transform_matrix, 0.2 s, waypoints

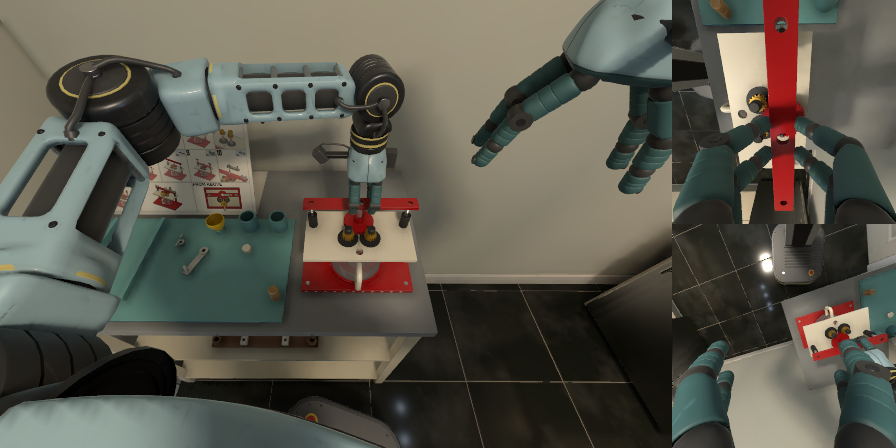R 403 -119 420, 0 0 -100, 0 100 0, 112, tips 19 -66 131, 19 66 131, -19 66 131, -19 -66 131. L 493 84 199, 0 0 -100, 96 28 0, 20, tips 19 17 131, 19 -20 131, -19 -19 131, -19 18 131. Base. Camera 127 23 586, 60 19 -78, 30 -95 0
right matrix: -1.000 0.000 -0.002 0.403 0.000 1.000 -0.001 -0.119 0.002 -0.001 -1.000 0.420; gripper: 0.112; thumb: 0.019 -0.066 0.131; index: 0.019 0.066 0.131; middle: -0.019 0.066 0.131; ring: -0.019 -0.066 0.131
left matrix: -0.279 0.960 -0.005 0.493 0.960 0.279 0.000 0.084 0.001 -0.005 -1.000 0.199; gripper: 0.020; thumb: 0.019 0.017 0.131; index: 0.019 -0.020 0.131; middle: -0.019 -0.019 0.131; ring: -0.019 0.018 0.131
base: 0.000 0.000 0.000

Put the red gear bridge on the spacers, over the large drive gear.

right matrix: -1.000 0.000 -0.003 0.403 0.000 1.000 -0.001 -0.119 0.003 -0.001 -1.000 0.420
left matrix: -0.279 0.960 -0.004 0.492 0.960 0.279 -0.001 0.085 0.000 -0.004 -1.000 0.191; gripper: 0.006; thumb: 0.019 0.005 0.126; index: 0.019 -0.002 0.124; middle: -0.019 -0.003 0.125; ring: -0.019 0.004 0.126
